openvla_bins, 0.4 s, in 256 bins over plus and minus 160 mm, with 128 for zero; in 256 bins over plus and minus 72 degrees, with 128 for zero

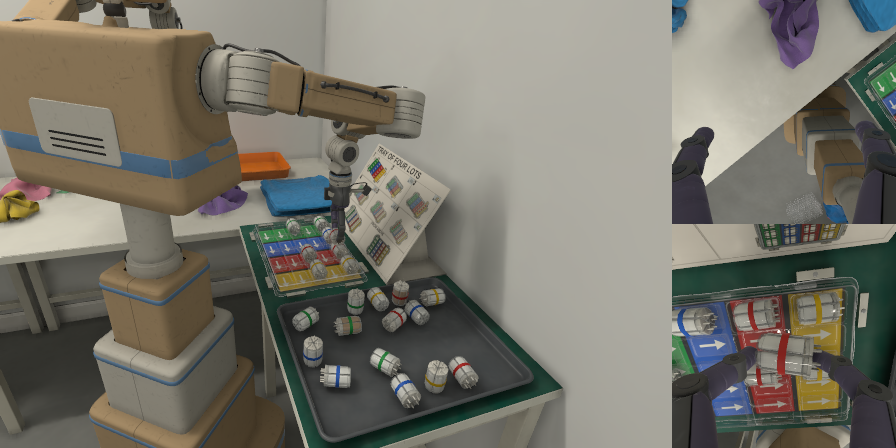R 3 23 1122, -5 88 47, 19 47 -86, 46, tips 0 -31 146, 0 31 146. L -500 -373 1251, -5 89 45, 94 19 -28, 126, tips 0 75 146, 0 -74 147. Base. Camera 634, 5 -89 -45

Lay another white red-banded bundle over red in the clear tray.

103 130 157 128 117 122 63 128 128 128 128 128 128 127 128 128 128 128 128 255 128 128 128 128 128 128 128 128 128
